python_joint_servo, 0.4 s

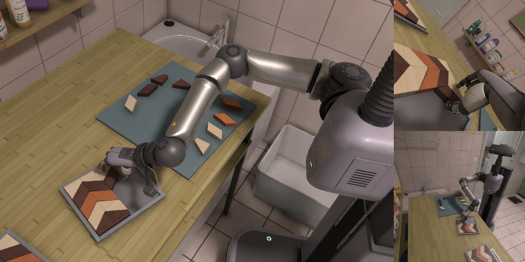R joints 90 13 74 89 -148 -73 98, 597 68 836, 32 -3 -95, 94 -7 33, 24, tips 12 13 104, 12 62 106, 5 37 54, -9 35 48. Torso joints 687. Base. Camera 350 564 1618, 6 -66 -75, -98 -18 8
arm.servo_j([1.566, 0.232, 1.298, 1.547, -2.592, -1.281, 1.702])
arm.gripper.move(0.024)
arm.move_thumb(0.012, 0.013, 0.104)
arm.move_index(0.012, 0.062, 0.106)
arm.move_middle(0.005, 0.037, 0.054)
arm.move_ring(-0.009, 0.035, 0.048)
torso.move(0.687)
base.move(0.000, 0.000, 0.000)

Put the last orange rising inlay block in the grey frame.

arm.servo_j([1.652, 0.465, 1.309, 1.835, -2.535, -1.228, 1.607])
arm.gripper.move(0.031)
arm.move_thumb(0.013, 0.010, 0.104)
arm.move_index(0.012, 0.069, 0.105)
arm.move_middle(0.005, 0.037, 0.061)
arm.move_ring(-0.009, 0.034, 0.055)
torso.move(0.689)
